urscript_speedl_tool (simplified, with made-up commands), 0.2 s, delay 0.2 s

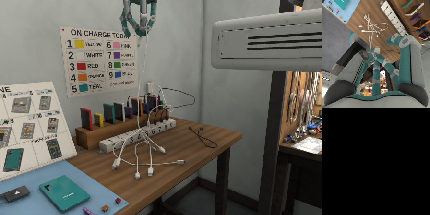R -67 -79 727, 0 100 0, 78 0 62, 0, tips 0 -3 143, 48 -16 147, 4 6 145, -5 9 147, -9 -2 147. Base. Camera 354, 0 23 97, 100 1 0

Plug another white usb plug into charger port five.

speedl(in_tool([0.000, -0.001, -0.091, 0.00, 0.00, 0.00]), a=5)
rq_move(251)
set_thumb([0.000, 0.000, 0.000])
set_index([0.000, 0.000, 0.000])
set_middle([0.000, 0.000, 0.000])
set_ring([0.000, 0.000, 0.000])
set_little([0.000, 0.000, 0.000])
set_base([0.000, 0.000, 0.00])
